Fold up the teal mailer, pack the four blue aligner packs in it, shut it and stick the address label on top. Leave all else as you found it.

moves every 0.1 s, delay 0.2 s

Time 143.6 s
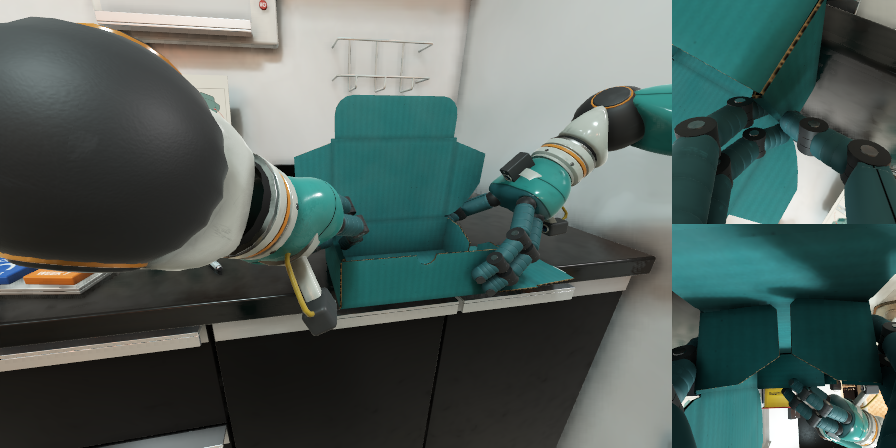C520 R539535328427567489515500401111t500437646i512565647m488565646e615497267 L499529320528548583412548502000t500506643i512486648m488498644e409493274 E497520

Rt500500501i500500501
Lt500498499i500503499
Lt500497499
Rt500504500i500498500m500497500 Li500504499
Rt500508501i500495501m500494501
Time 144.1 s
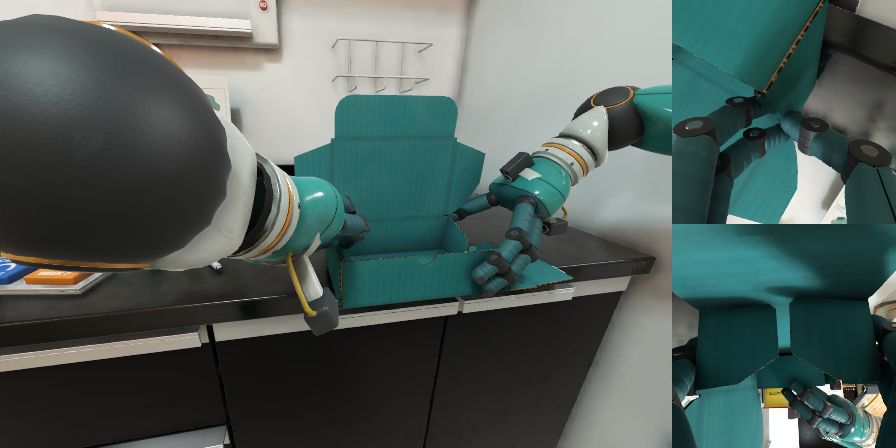C520 R539535328427567489515500401113t500435646i512565647m488566647e615497267 L499529320528548584412548502000t500506643i512486648m488498644e409493274 E497520

Rt500512501i500492501m500491501 Lt500496499i500504499
Rt500509501i500493501m500494501 L501500501497500501500t500499499i500502499m500498500
Rt500506501i500496501m500496501 L502500501492499502500
Rt500504501i500498501m500498501 L504500500488498503500t500502499i500499499m500496500
Rt500503501m500499501 L504500500487499504500t500502499i500498498
Rt500502500i500499500m500499500 L504500499486499504500t500507500i500495498m500490501
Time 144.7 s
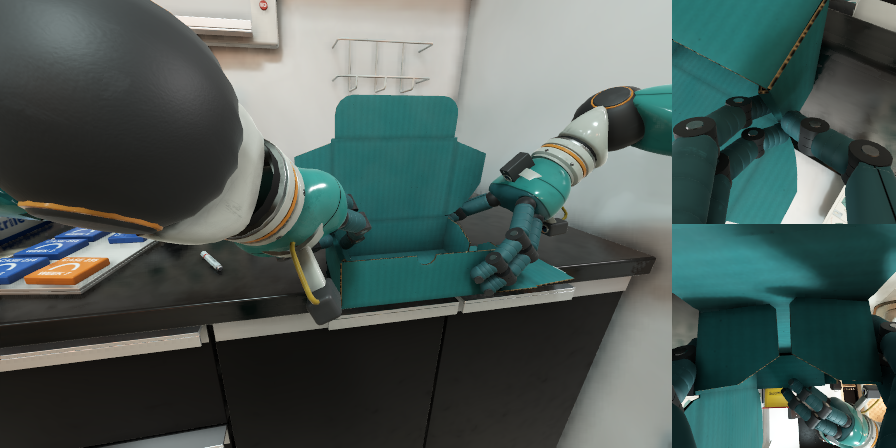C520 R539536328427567489515500401109t500437646i512564647m488564647e615497267 L500529320526552581412547499000t500507643i512486648m488497644e410492275 E497520

Rt500501500i500499500m500499500 L505501499485499504500t500509502i500497499m500486503
Rm500499500 L506503499485500506500t500511503i500497500m500482504
Rt500500501i500499500 L505505499484502507500t500506502m500479506
Rm500500501 L505507498483503508500t500503501m500476507
Rt500501500i500499500 L505510498484504509500t500501501m500475508
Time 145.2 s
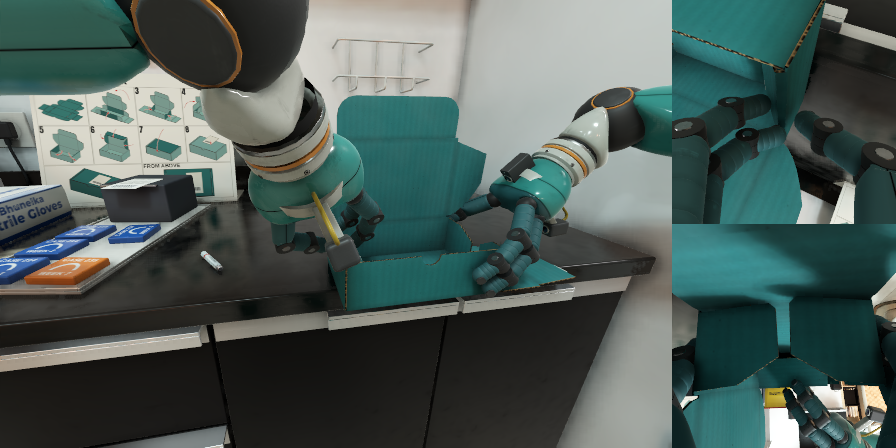C520 R539536328427567489515500401111t500437645i512565647m488565646e615497267 L501529320519572566408537486011t500517644i512482646m488495641e415485279 E497520

Ri500499500 L505514498484505510500m500473509
Rt500505501i500498501m500497501 L505518497484505510500m500471510
Rt500506502i500496501m500495501 L505523495485505510500t500498500i500502500m500484509e520498506
L503529493488504509500t500490497i500508498m500492507
Rt500506501i500495501 L501532492491503506500t500482493i500514495m500498506
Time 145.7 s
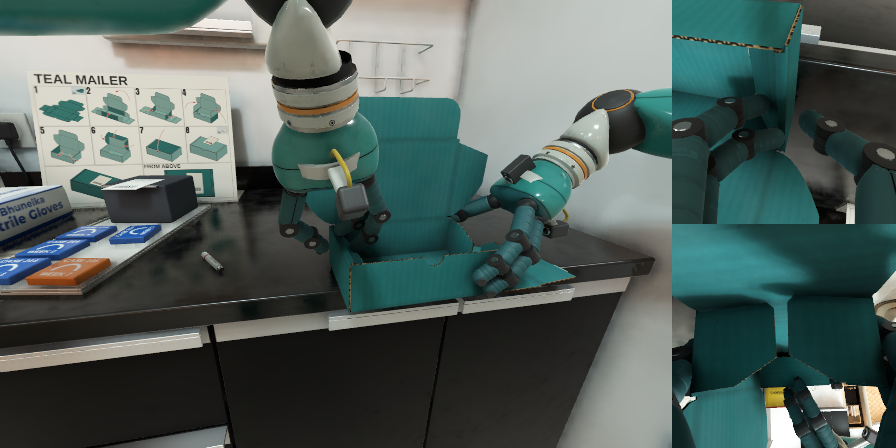C520 R539536328426567489514499401112t500436645i512565647m488566647e615497267 L502529320509590543403517484015t500520645i512482646m488494638e423478283 E497520

Rt500506501m500496501 L498529492494501504500t500476488i500519492m500500507
R500500502500500500500 L499500501500500499500t500480490i500514494m500496510
Lt500490496i500503499m500493510
R500499501 Lt500503501i500493503m500482513
Lt500508502i500490503m500481511
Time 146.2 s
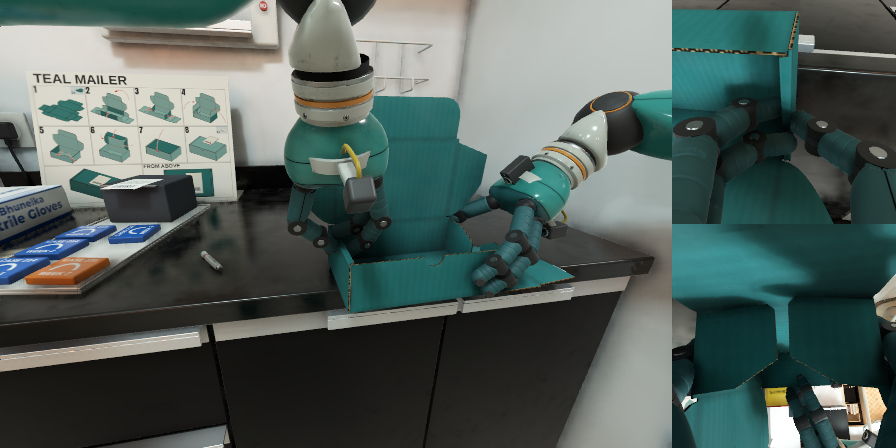C520 R539536328426566488514499401110t500437646i512564647m488566647e615497267 L503529320506592539402512486000t500511643i512492643m488502634e427475284 E497520

Lt500508502i500490502m500477512
Rt500504501i500496501m500497501 Li500494501m500474512
Rt500503501i500497501 Lt500502501i500498501m500471513
Rt500502500i500498500m500498500 Lt500499500
Rm500499500 L502505500499499499500t500498500i500502500m500483509
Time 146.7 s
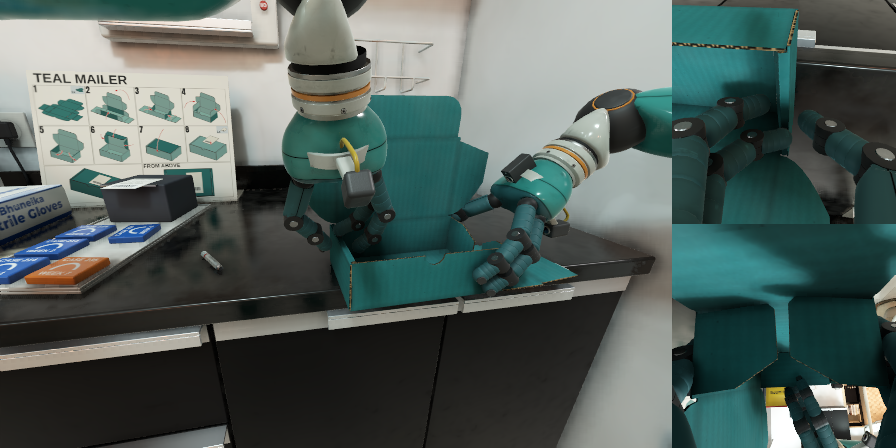C520 R540536328426566489514499401111t500437646i512564647m488566647e615497267 L503529320506592539402512486012t500520645i512482646m488499638e426475284 E497520

L503504500500498496500t500493498i500505498m500490506
Rt500502501i500499501 L504502500501497493500t500499500i500502500m500483508
Rt500501501 L503499499501496493500m500478509
Ri500499500 L503499499500497495500t500502501m500475510
Rt500501500i500499500 Lm500488503
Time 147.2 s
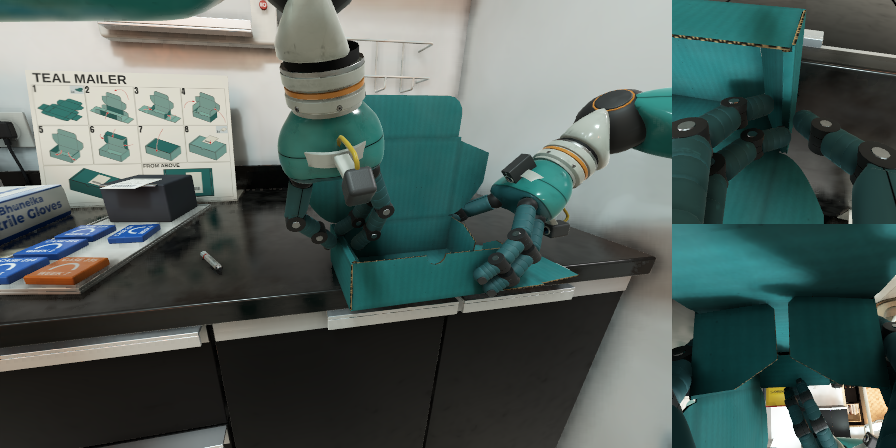C520 R540536328426566489514499401112t500436645i512565647m488566646e615497267 L503528320510590541403519483008t500516645i512484646m488496641e424476284 E497520

Rt500503501i500498501m500498501 L500501500m500502499
Ri500497501 Lm500507498
hold
Rt500504501i500496501m500496501 Lm500503499
Rt500506501i500495501m500494501 Lt500498499
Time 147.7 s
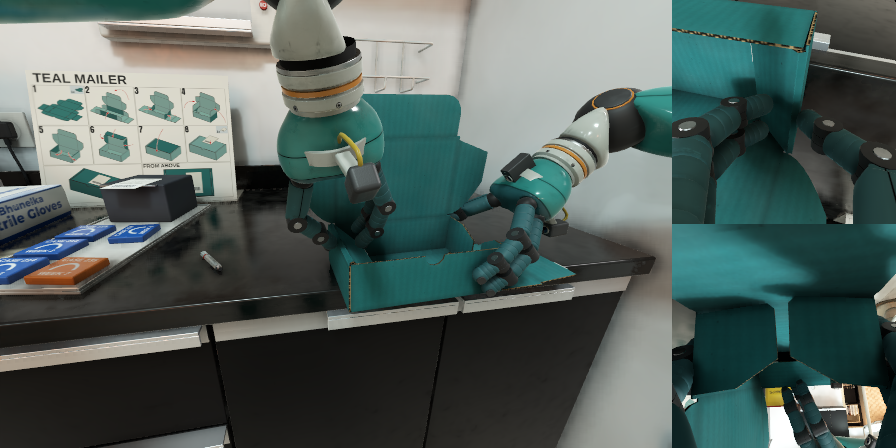C520 R539536328426566489514499401112t500437646i512565647m488566647e615497267 L504528320512590541404522481019t500518646i512484647m488482647e423477283 E497520

Rt500507501i500494501
Rt500506501
Rt500505501i500495501m500496501
Rt500503501i500497501m500497501
Rt500502501m500498501 L501501500
Rt500501500i500498500m500499500
Ri500498500 Lt500498500
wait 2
Rt500501500i500499500 L501503500498502499500t500502500i500497500m500497500
L502505499497503498500t500503500i500496500m500496500
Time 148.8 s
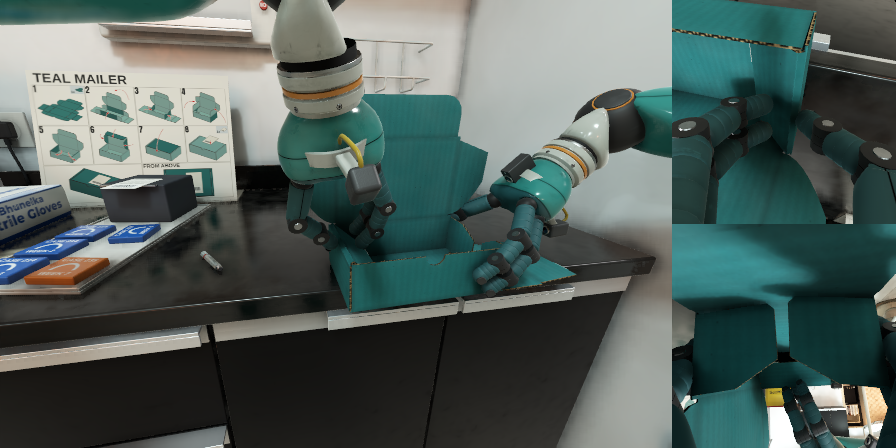C520 R539536328426566489514499401112t500437646i512565647m488566646e615497267 L504528320512590541404522481017t500517645i512484647m488484647e423477283 E497520

Rt500500501 L503507498496503498500t500505500i500495500m500495500
Ri500500501m500499500 L503508498495503499500m500497500
L502513498496503502500t500503500
Rt500501500 L501517497497502505500t500499500i500501500m500501500
Rt500504500i500497500m500497501 L500515497499500507500t500493498i500506499m500505499
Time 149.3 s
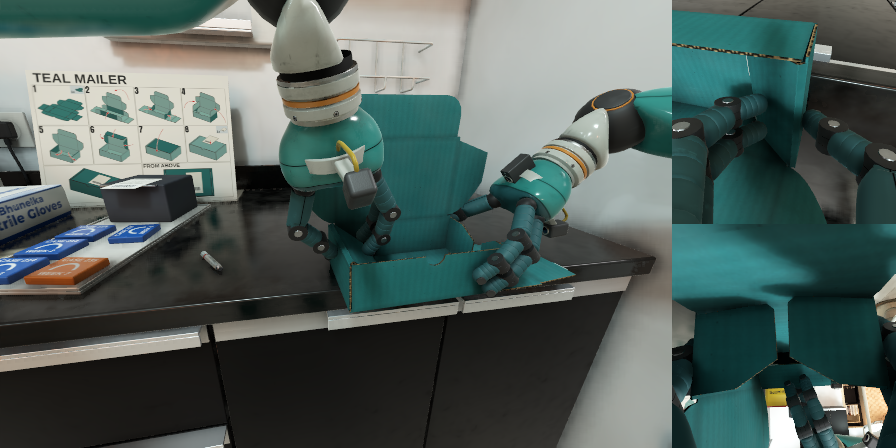C520 R539536328426566489514499401113t500436646i512565647m488566646e615497267 L505530319516592536404523483025t500522646i512480647m488479647e423479283 E497520

Rt500507501i500495501m500495502 L499510498501498507500t500484494i500512496m500511496
Ri500495501m500494502 L498506499502498506500t500476489i500519492m500518493
Rt500504501i500496501 L499504499502498506500t500473487i500521491m500520492
L501502499t500481491i500513495m500512495
Rt500503501i500497501m500496502 Lt500486494i500509498m500509497
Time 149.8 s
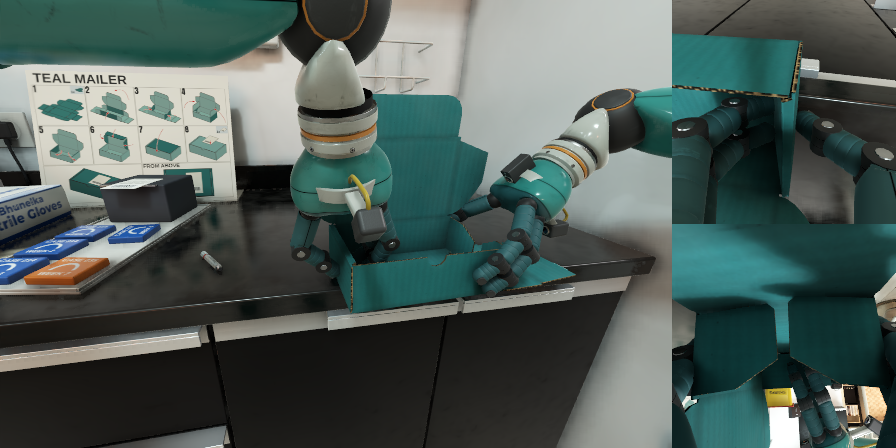C520 R539536328426567489515499401111t500438646i512565647m488566646e615497267 L504537318505594534402512483007t500513642i512488644m488489643e428480284 E497520

Rm500496501 Lt500490496i500505499m500506498
Rt500502501m500497501 Lt500488495i500507498m500507497
Rt500504501m500495501 Lt500480489i500513494m500514493
Lt500479489i500514494m500515493
L500500500t500478488i500516493m500517492
L499499500t500478488
L498499499t500478488m500518491
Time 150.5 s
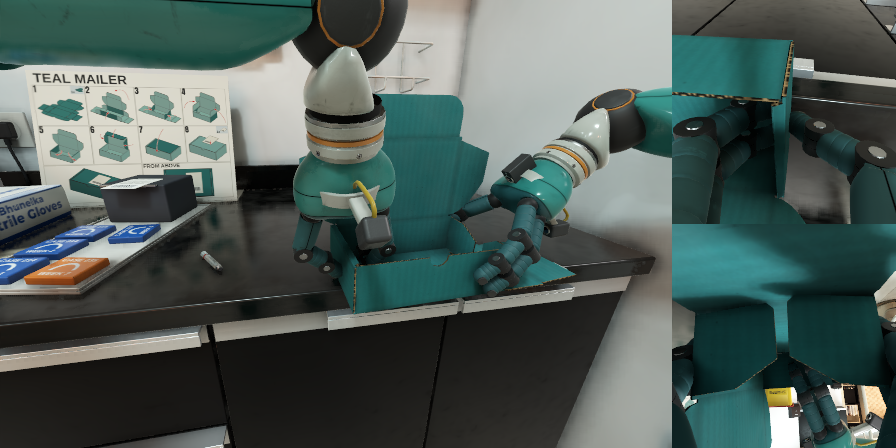C520 R540536328426566489515499401111t500437646i512565647m488566647e615497267 L504537318502594535402509482000t500510642i512492643m488492643e429480284 E497520

L498498499
hold
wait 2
Lm500519490
hold
L499499500
